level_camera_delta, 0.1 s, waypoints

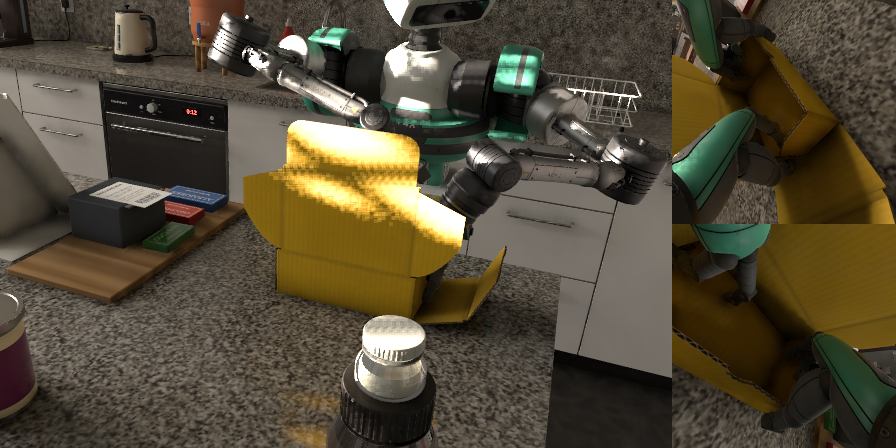R -10 432 899, -32 93 17, -40 3 -92, 57, tips 14 -4 124, 15 92 126, 6 43 74, -9 41 66, -24 63 106. L 150 452 793, 5 96 -27, 93 -14 -34, 31, tips 16 -36 124, 21 -49 119, 2 -115 123, -10 -42 66, -21 -39 60. Base. Camera 474, 2 40 92, 100 -5 0

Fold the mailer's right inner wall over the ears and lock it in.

R503501500505501497492t501504501i500490500m500500500r499500500l503476454 L501517498502501494484t503488496i499503499m505497500r500501500l500500500 B500500500
